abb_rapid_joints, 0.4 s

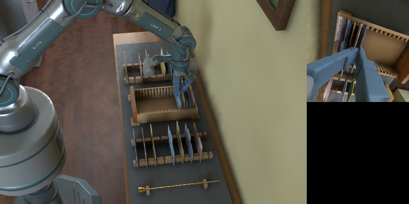R joints 1 43 87 0 50 -84, 649 -10 95, -1 0 -100, -99 13 1, 1. Torso joints 221. Base. Camera 305 -898 1041, 18 66 -73, 97 -26 1
MoveAbsJ [0.9,43.1,87.0,-0.1,50.4,-83.5], vmax, fine, tool0;
g_MoveTo 0.7;
Set_torso [221.1];
Set_base [0.0,0.0,0.0];

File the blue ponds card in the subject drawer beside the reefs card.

MoveAbsJ [0.9,43.1,87.0,0.0,50.4,-83.6], vmax, fine, tool0;
g_MoveTo 10.7;
